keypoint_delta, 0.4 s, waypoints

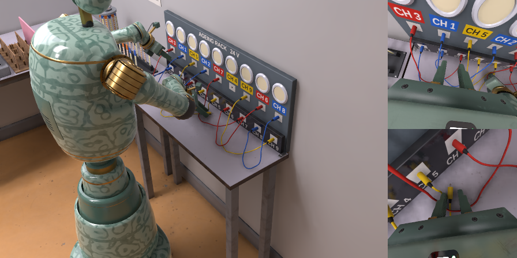R -6 1132 1618, 65 76 4, 5 1 -100, 27. L -176 943 1812, 53 76 37, 58 0 -82, 28. Base. Camera 1149, -3 60 80, 100 5 0

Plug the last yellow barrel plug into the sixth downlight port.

R510500507500501495498501495 L500500500 B500500500
